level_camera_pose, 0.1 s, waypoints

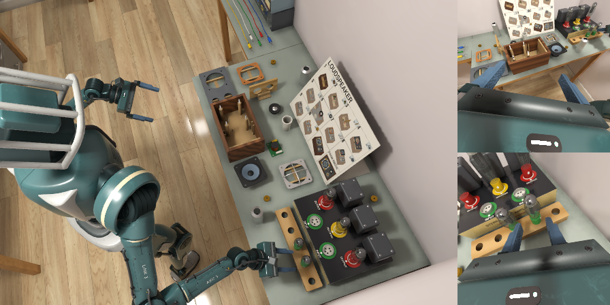R 105 1254 197, 83 55 4, 5 0 -100, 47. L -375 1046 734, 88 47 -4, -16 21 -96, 110. Base. Camera 1351, -8 89 45, 100 9 0
R526814299583555504505500400047 L406762433588547496484521404110 B500500500

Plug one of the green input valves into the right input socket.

R537817299
